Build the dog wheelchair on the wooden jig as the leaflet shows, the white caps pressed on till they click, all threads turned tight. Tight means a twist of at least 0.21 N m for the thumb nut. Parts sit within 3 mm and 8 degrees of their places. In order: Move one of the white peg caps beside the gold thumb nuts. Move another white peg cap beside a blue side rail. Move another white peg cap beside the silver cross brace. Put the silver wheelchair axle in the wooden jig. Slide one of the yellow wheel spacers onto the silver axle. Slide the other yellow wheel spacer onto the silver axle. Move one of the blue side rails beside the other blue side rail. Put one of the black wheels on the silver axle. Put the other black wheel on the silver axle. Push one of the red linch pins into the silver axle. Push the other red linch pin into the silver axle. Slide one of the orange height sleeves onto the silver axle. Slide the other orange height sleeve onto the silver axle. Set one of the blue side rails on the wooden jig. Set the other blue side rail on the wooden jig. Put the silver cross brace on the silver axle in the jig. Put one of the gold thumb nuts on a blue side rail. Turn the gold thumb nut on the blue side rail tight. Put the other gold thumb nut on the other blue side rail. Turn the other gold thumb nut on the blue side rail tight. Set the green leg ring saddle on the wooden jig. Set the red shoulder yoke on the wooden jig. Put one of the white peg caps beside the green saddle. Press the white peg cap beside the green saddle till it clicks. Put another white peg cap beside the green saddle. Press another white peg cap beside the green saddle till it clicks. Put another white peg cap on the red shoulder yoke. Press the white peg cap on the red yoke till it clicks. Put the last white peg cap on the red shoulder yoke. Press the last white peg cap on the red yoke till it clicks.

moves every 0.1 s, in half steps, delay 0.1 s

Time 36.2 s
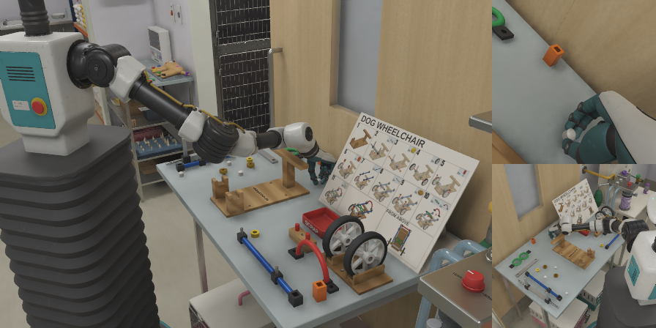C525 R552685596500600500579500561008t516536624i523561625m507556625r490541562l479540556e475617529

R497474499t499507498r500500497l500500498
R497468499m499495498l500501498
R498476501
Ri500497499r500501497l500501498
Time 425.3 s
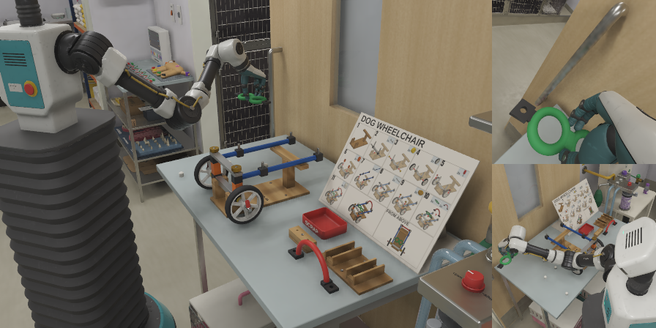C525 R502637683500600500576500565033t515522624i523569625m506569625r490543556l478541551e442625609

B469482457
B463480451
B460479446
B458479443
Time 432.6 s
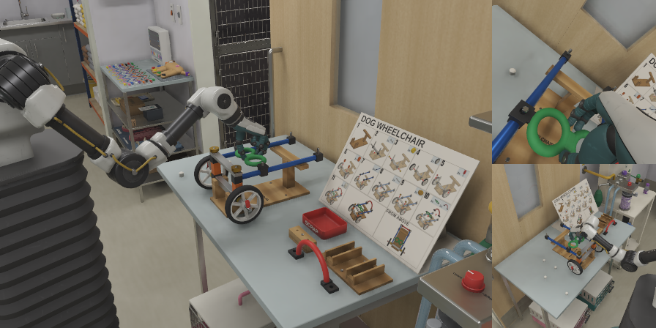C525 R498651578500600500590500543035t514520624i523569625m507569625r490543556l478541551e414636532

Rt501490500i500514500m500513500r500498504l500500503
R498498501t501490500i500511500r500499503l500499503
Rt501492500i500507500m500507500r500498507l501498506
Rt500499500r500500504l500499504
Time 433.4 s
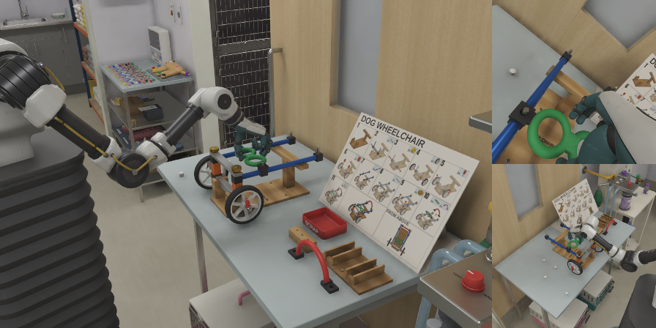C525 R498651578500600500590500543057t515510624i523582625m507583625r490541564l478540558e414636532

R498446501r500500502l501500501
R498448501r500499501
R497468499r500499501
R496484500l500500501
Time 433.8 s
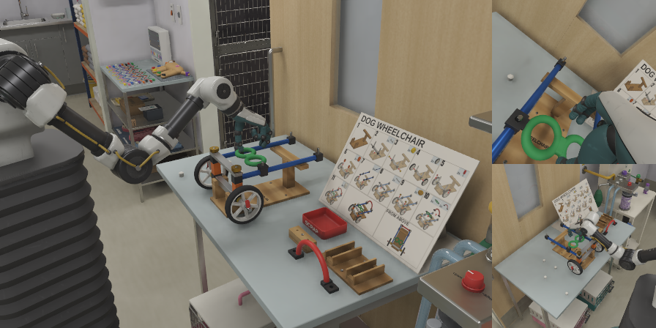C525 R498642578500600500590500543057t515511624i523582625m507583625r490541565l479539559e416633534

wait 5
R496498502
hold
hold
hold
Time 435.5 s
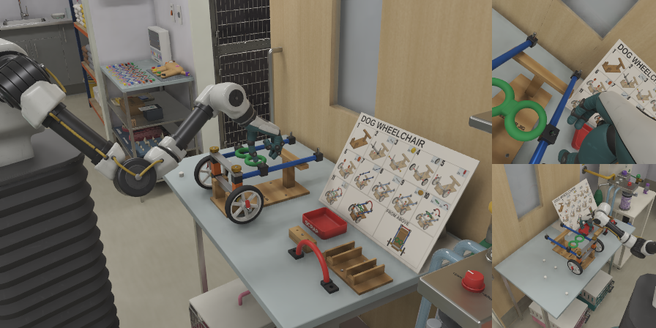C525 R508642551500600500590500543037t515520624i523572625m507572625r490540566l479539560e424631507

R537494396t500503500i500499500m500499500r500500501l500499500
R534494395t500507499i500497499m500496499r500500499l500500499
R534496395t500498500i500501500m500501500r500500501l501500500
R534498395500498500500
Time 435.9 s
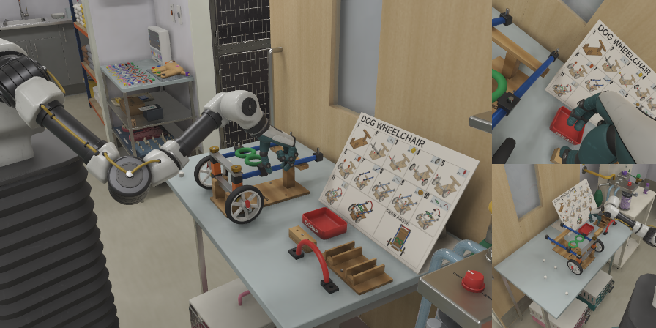C525 R516641530500600500590500543029t515526624i523569625m506569625r490540566l478539559e428622484

R534502395m500502501
R535504397
R535512397
R534518400
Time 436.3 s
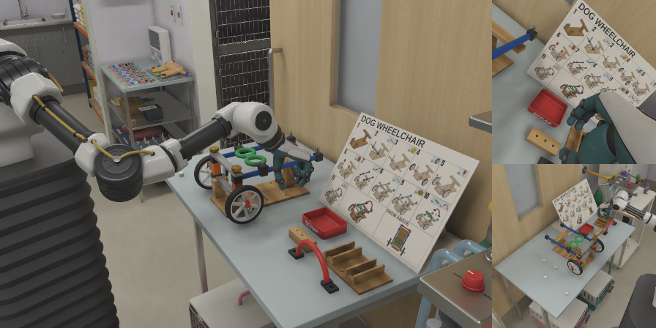C525 R524642508500600500590500544033t515523624i523570625m506571625r490540566l479539559e429609468

R534530400
R531538408
R523546427
R514548451
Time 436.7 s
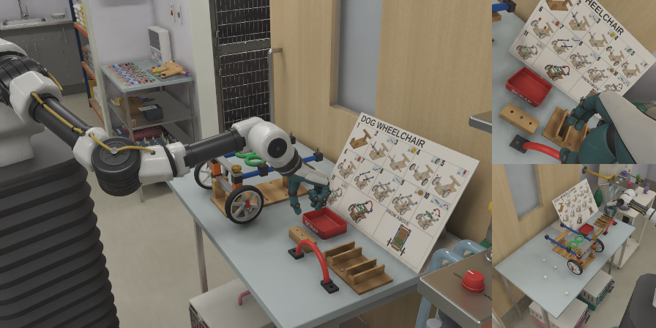C525 R531650489500600501590500544033t515523624i523570625m506571625r490540566l479539559e430604465

R506538475
R501524488
R497510499
R496502500
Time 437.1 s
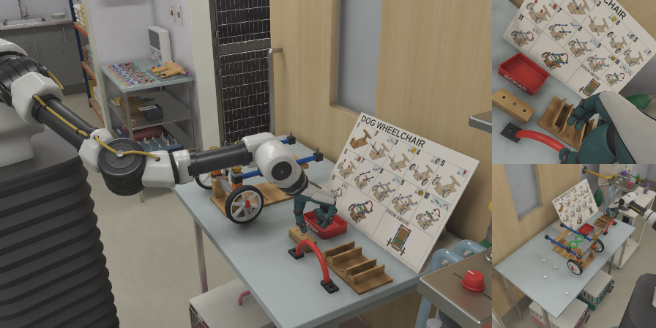C525 R533657483500600501590500544033t515523624i523570625m506571625r490540566l479539559e431606469

hold
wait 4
R496494502
hold
hold
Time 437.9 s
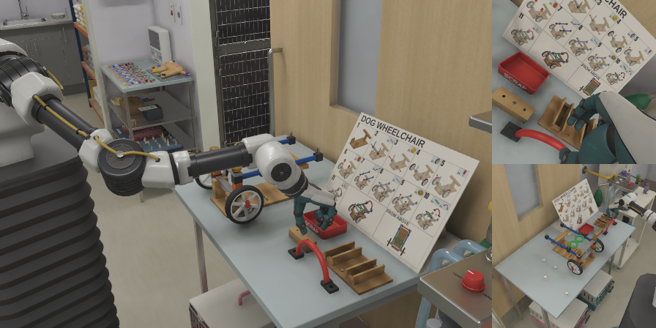C525 R533657483500600500590500544033t515523624i523570625m506571625r490540566l479539559e431606469

hold
R496516500
R493536499
R493548499
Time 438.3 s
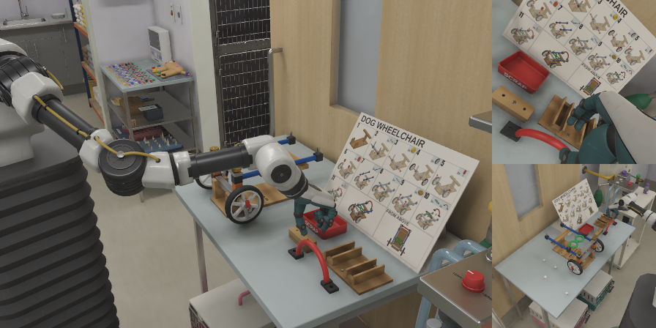C525 R533660483500600500590500544033t515523624i523570625m506571625r490540566l479539559e431607470

R495542498
R496532500
R494522501
R495510503
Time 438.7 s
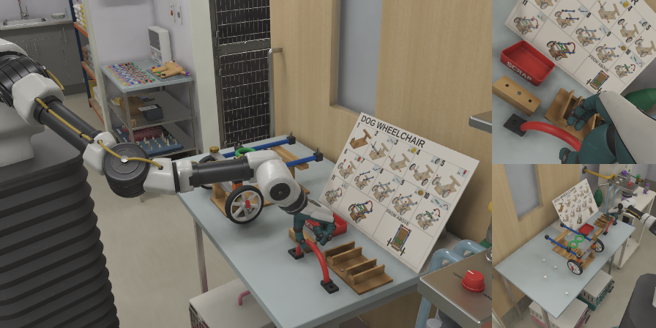C525 R533668483500600500590500544033t515523624i523570625m506571625r490540566l479539559e432610473

hold
hold
Rt500504501i500497501m500495500
hold
Rt500505500i500496500m500494500
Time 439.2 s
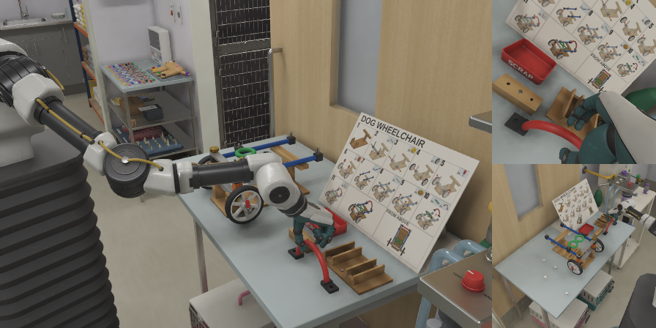C525 R533670483500600500590500544032t515523624i523570625m506570626r490540566l479539559e432611474

Rt500506500i500494500m500494500
Rt500506500i500494500m500494500
Rt500505500i500495500m500494500
Rt500505500i500494500m500494500
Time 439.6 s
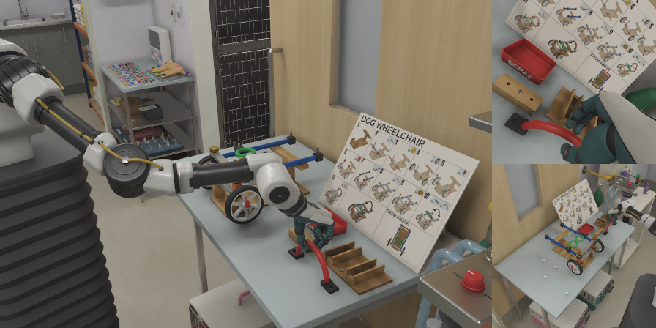C525 R533670483500600500590500544018t515530625i523564626m506563626r490540566l479539559e432611474

Rt500506500i500494500m500494500
Rt500501500i500494500m500499500
Rt500503499i500498499m500498499
Rt501511496i499496498m499495497r500500499l500500499
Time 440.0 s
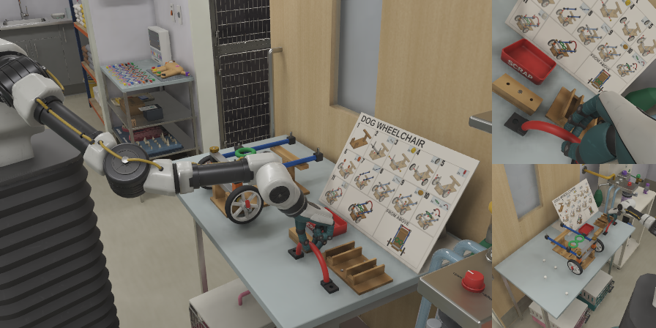C525 R533670483500600500590500544011t515532626i524558626m507558626r490540566l479539559e432611474

Rt501519493i499493497m499491496r500500497l500500497
Rt502523492i498490496m499489495
R496488502t502521492r500500497
R496478500r500500497l501501498
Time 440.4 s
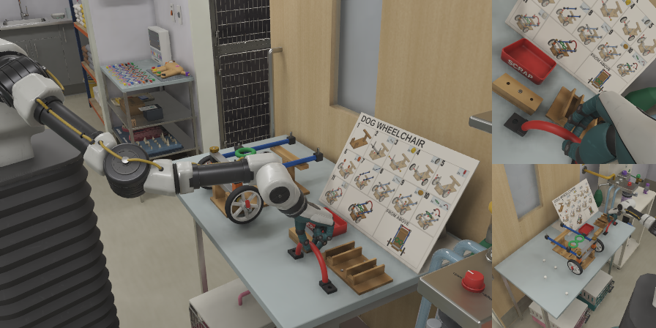C525 R533670483500600500590500544009t515534624i524558626m506558626r490540564l479539557e432611474

R496466500l501501498
R495460503r500500497l500501498
R496468502
Rt501520493r500500497l500500498
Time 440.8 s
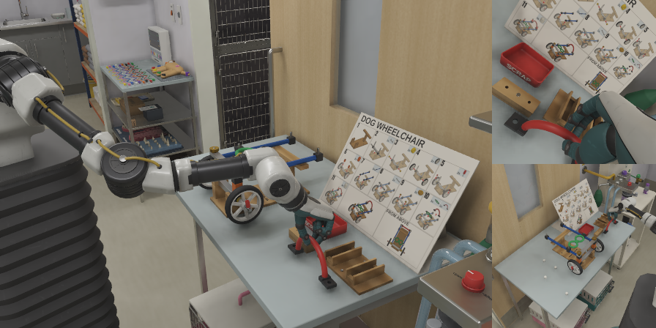C525 R533665483500600500590500544008t516535624i523558625m506558626r490540561l479540555e431609471

hold
Rr500501498l500501498
hold
R497482504
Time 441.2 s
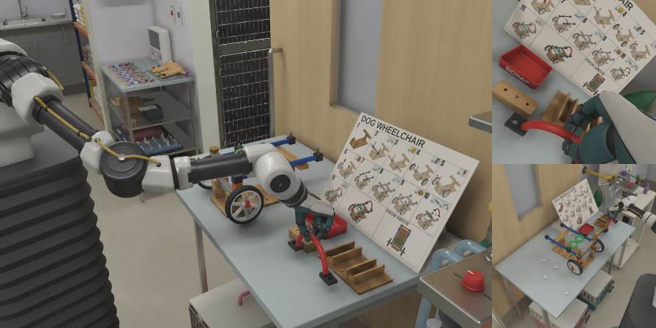C525 R533663483500600500590500544009t515534624i523558625m506558626r490540558l479541553e431609471

R498460505501500497500r499501499l500501499
R502430508
R504408509502500495500
R510392517506500493500r500501499
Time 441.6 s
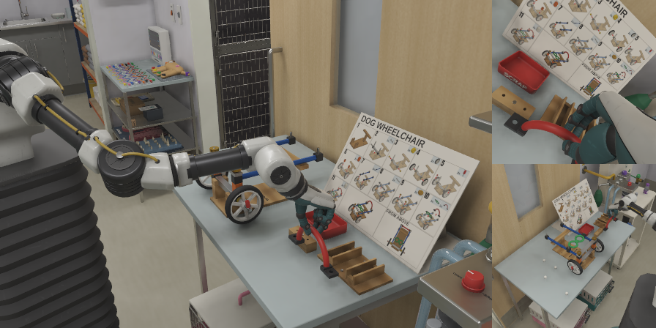C525 R533657483501600501590499544009t515534624i523558625m506558626r490541557l478542551e431606468

R515392526510500489500
R518402542515500484500
R520422561517500481500
R520446579521500475500
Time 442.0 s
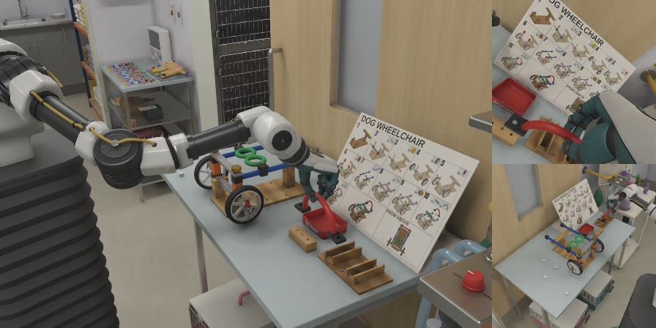C525 R537637489508599507589490544009t515534624i523558625m506558626r490542556l478542551e432599464

R518472593524500471500
R510490600524498471500
R501500606524498471500
R488500592518498478500
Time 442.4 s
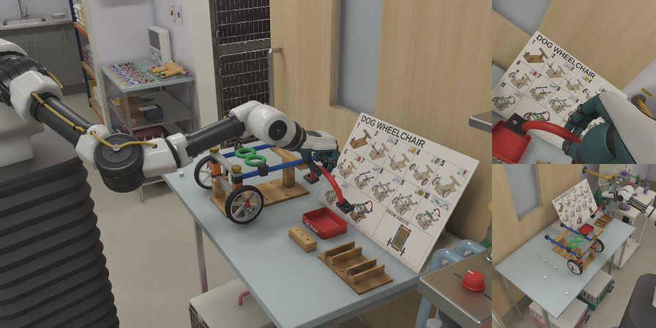C525 R542630507526594522585467541009t515534624i523558625m506558626r490542556l478542551e431603466

R471500565510500489500
R466494531503500496500
R470494507499500503500
R480494496497500504500
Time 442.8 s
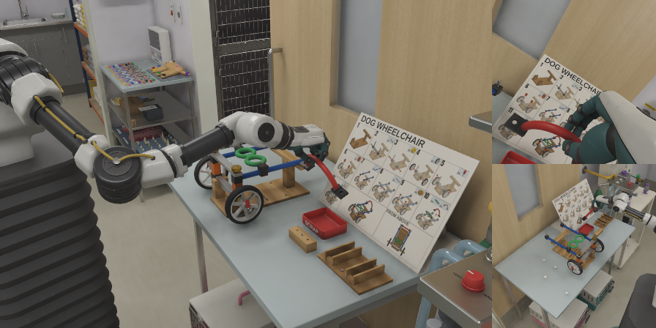C525 R538630521535589529581456538009t515534624i523558625m506558626r490542556l478542551e428610467

hold
hold
hold
hold
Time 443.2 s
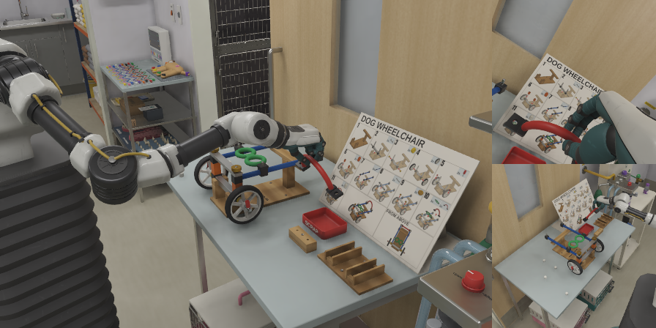C525 R536630520533590528582457538009t515534624i523558625m506558626r490542556l478542551e427608465

hold
B502503500
B510511500
B520522500
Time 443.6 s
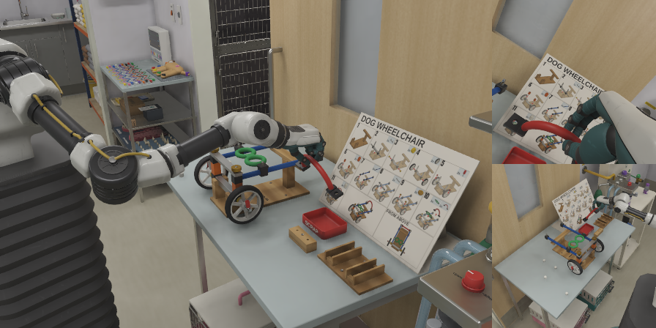C525 R536630520533590529582457538009t515534624i523558625m506558626r490542556l478542551e427608465

B529533501
B534540501
R499496512498500501500 B537544501
B536542501
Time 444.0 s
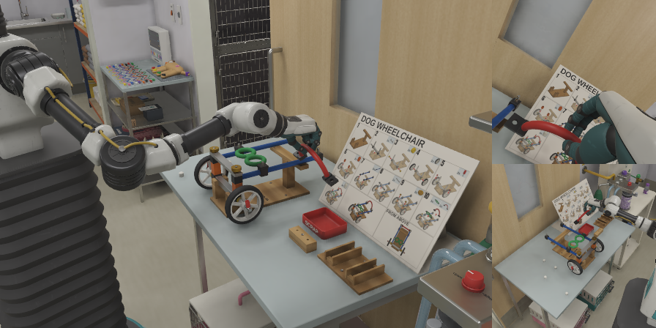C525 R536630541533590528582457539009t515534624i523558625m506558626r490542556l478542551e427609483

B532537501
B525528500
B515517500
hold
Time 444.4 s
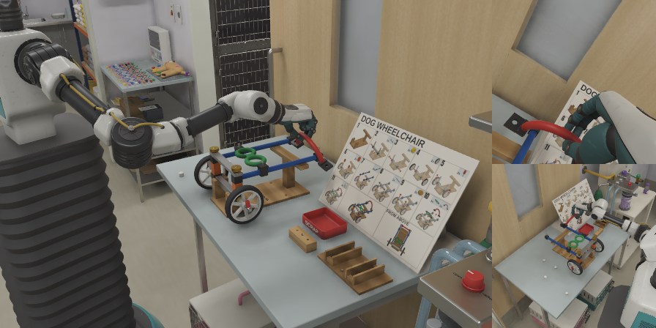C525 R537630562533590528582458539009t515534624i523558625m506558626r490542556l478542551e427607505

hold
hold
hold
hold
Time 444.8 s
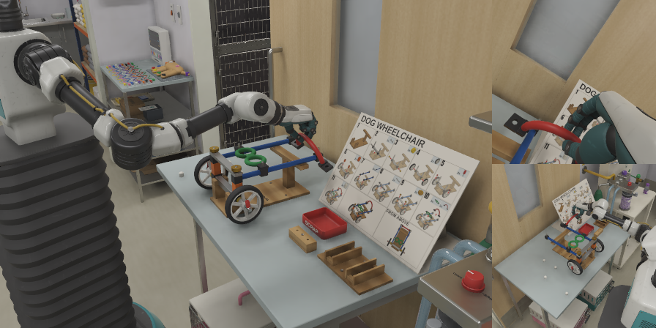C525 R536630559533590528582458539009t515534624i523558625m506558626r490542556l478542551e427607504

hold
hold
hold
hold
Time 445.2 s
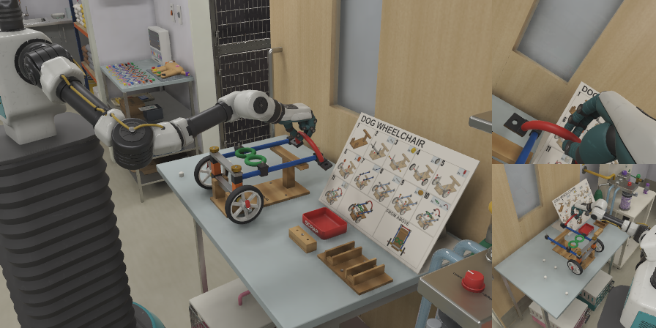C525 R536630562533590528582458539009t515534624i523558625m506558626r490542556l478542551e427608505

hold
hold
R497478512498500501500
R499460525495500504500
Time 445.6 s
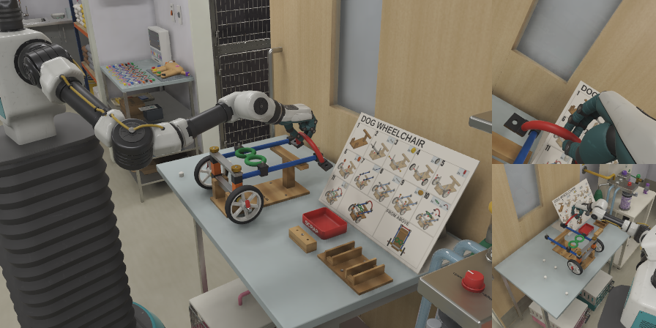C525 R536630561533590528582458539009t515534624i523558625m506558626r490542556l478542551e427608505

R505452548490500511500
R508456569485500516500
R512468590483500519500
R513480598480500523500
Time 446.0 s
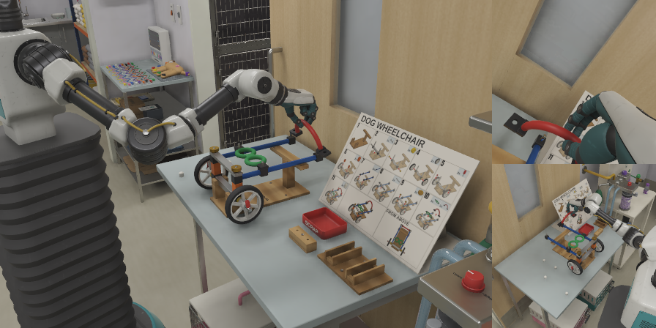C525 R537622571525594521585468542009t515534624i523558625m506558626r490542556l478542551e433612519

R512494600480498523500
R510504600480498523500
R507512585483500519500
R505516566485500516500
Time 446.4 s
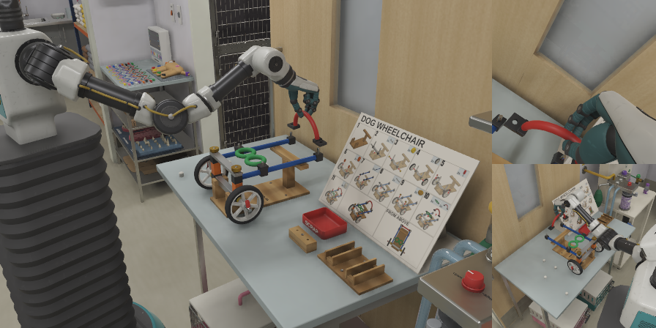C525 R540623591509599509588488546009t515534624i523558625m506558626r490542556l478542551e442609553

R502518541491500509500
R500516522495500503500
R497508508
R496500502
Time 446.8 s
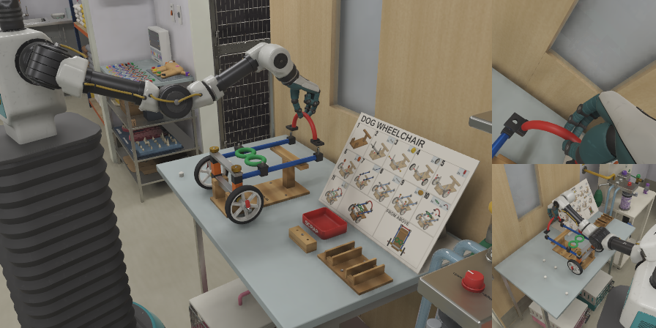C525 R541627598503600502589496546009t515534624i523558625m506558626r490542556l478542551e444602567

R496496500500500500500
hold
hold
R495500504495500498500
